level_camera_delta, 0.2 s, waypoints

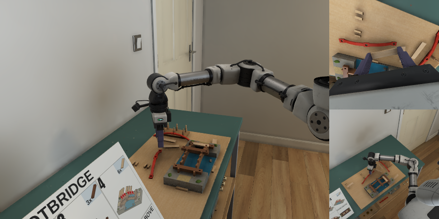R -31 446 870, 0 100 0, -13 0 99, 67. Base. Camera 529, -1 35 94, 100 3 0

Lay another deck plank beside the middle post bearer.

R522491491500481500494
